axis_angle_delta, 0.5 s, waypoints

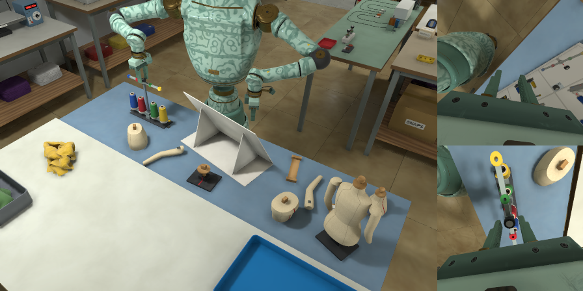R 345 -306 251, 0 0 -100, 98 -21 0, 36. L 295 261 132, 0 0 -100, 96 27 0, 37. Base. Camera 1631 592 1135, -70 -27 -66, -36 93 0

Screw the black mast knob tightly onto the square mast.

right position: 0.0 0.0 0.1; rotation: 0.19 0.04 0.98 2.5; gripper: 0.0
left position: 0.0 0.0 0.0
